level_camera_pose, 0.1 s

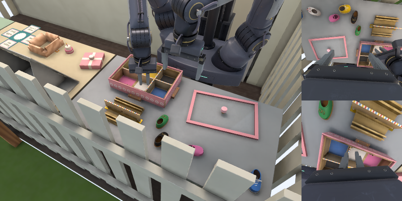R -52 632 627, 0 100 0, -100 0 2, 20. L 87 465 512, 0 100 0, -88 0 47, 110. Base. Camera 732, -3 77 63, 100 4 0
R487658407500600500400500502020 L522616378500600500412500547110 B500500500

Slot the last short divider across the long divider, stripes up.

R481658399500600500405500470020
